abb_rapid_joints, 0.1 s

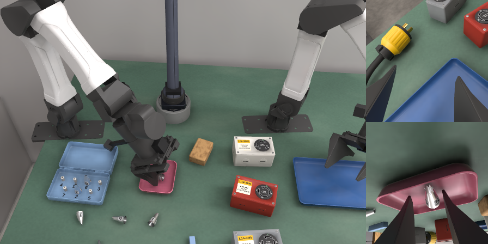R joints 51 -6 139 15 81 -14, 242 -50 818, 22 51 -83, -92 38 0, 38. L joints -56 0 133 54 33 53, 305 373 910, 65 -52 -55, -75 -52 -40, 75. Camera 770 -16 1579, -68 4 -73, 5 100 1
T_ROB_R: MoveAbsJ [51.1,-6.1,138.7,14.6,81.1,-14.0], vmax, fine, tool0;
T_ROB_R: g_MoveTo 38.4;
T_ROB_L: MoveAbsJ [-55.7,0.5,132.8,53.6,33.5,53.1], vmax, fine, tool0;
T_ROB_L: g_MoveTo 75.0;

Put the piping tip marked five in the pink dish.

! wait
